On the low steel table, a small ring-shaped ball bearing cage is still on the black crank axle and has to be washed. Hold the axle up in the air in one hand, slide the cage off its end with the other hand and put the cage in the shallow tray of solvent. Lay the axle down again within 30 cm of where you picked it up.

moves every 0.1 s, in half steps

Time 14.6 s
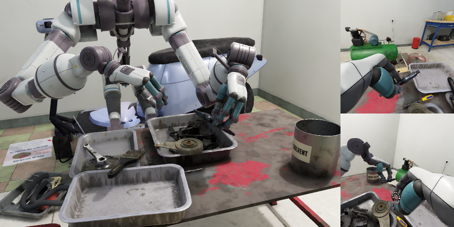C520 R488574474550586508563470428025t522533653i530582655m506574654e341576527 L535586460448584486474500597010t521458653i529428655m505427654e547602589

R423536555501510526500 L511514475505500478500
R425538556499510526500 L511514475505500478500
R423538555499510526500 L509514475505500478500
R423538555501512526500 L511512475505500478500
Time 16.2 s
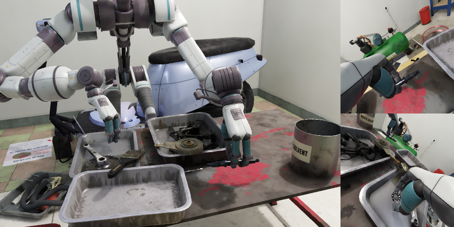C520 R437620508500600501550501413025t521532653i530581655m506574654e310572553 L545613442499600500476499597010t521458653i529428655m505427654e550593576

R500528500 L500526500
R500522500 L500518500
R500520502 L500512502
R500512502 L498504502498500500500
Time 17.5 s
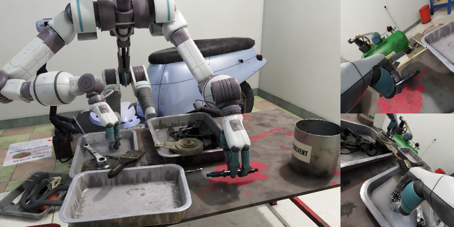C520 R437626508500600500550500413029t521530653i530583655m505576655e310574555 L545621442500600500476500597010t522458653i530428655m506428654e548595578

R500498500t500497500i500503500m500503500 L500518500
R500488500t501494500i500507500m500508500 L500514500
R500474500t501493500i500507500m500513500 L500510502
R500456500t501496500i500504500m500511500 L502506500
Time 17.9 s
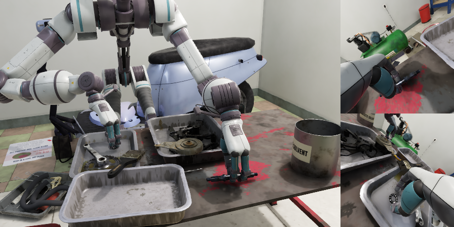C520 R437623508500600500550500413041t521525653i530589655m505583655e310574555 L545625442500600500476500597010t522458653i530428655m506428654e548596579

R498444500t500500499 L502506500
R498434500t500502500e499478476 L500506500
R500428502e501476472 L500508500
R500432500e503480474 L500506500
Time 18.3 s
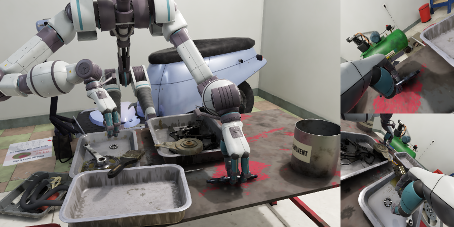C520 R437609508500600500550500413044t522525653i530590655m505590655e310569550 L545627442500600500476500597010t522458653i530428655m506428654e547596579

R500444500e505486478 L500506500
R500460500e504490482
R500474500
hold
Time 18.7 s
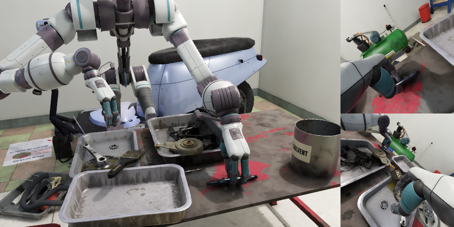C520 R437600508500600500549500413044t522526653i530590655m505590655e311567547 L545628442500600500476500597010t522458653i530428655m506428654e547597579

R500496500
hold
hold
L500500500t502486496i500509496m500504498
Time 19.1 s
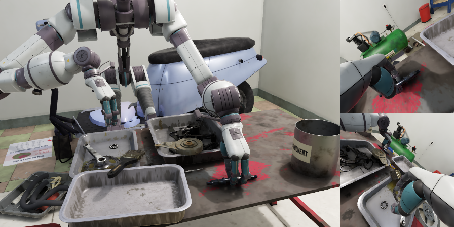C520 R437600508500600500550500413044t522526653i530590655m505590655e311567546 L545628442500600500476500597010t522458653i530428655m506428654e547597579

Lt501495499i500503499m500501499
Lt500501500i500499500m500499500
hold
Lt500501500i500499500m500499500
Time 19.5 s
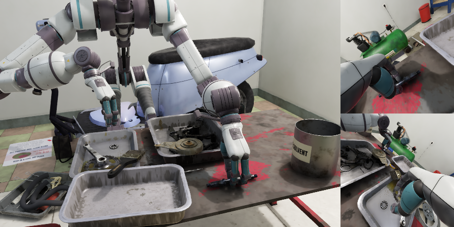C520 R437600508500600500550500413044t522526653i530590655m505590655e311567546 L545628442500600500476500597013t522460653i530426655m506427654e547597579

Lt500501500i500499500m500499500
Lt500503500i500497500m500497500
Lt500507500i500492500m500493500
Lt500508500i500491500m500491500
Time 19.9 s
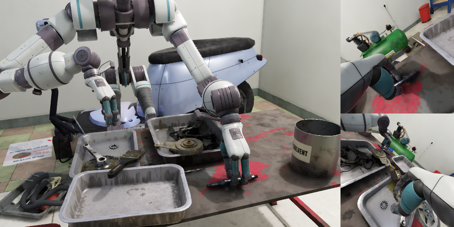C520 R437600508500600500550500413044t522526653i530590655m505590655e311567546 L545628442500600500476500597020t522463653i530423655m506423654e547597579

Lt500505500i500493500
hold
Lm500498501
L500498500
L500486500
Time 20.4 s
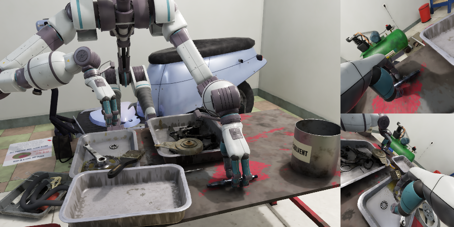C520 R437600508500600500550500413044t522526653i530590655m505590655e311567546 L545628442500600500476500597032t522468653i530416655m506416655e547597579

L500470500
L500456500
L500444500
L500430500
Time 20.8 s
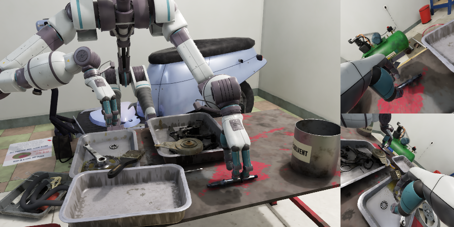C520 R437600508500600500550500413044t522526653i530590655m505590655e311567546 L545619442500600499476501597032t522468653i530416655m506416655e548595578

L500420500
L498420500e517472476
L498430500
L500448500
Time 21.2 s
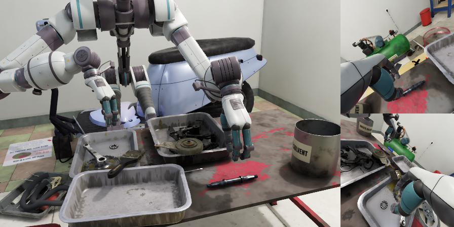C520 R437600508500600500550500413044t522526653i530590655m505590655e311567546 L545602442501600499476501597032t522468653i530416655m506416655e551590574

L500466500
L500484500
hold
hold
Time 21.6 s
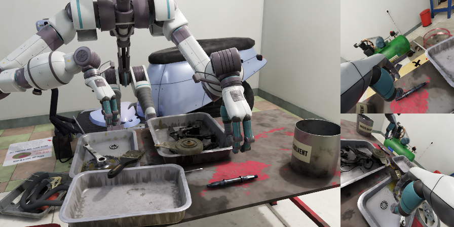C520 R437600508500600500550500413044t522526653i530590655m505590655e311567546 L545598442500600500476500597032t522468653i530416655m506416655e552588572

hold
hold
hold
hold
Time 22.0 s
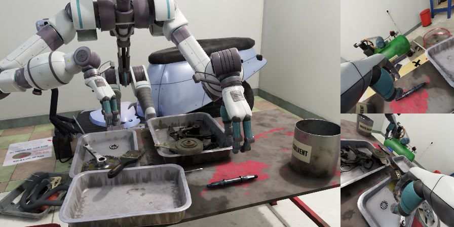C520 R437600508500600500550500413044t522526653i530590655m505590655e311567546 L545598442500600500476500597032t522468653i530416655m506416655e552588572

hold
hold
hold
hold
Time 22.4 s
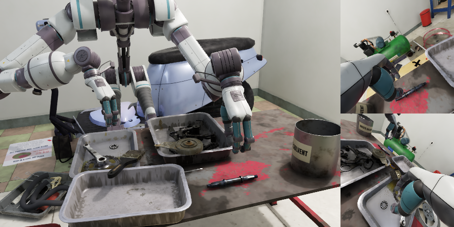C520 R437600508500600500550500413044t522526653i530590655m505590655e311567546 L545598442500600500476500597032t522468653i530416655m506416655e552588572

done
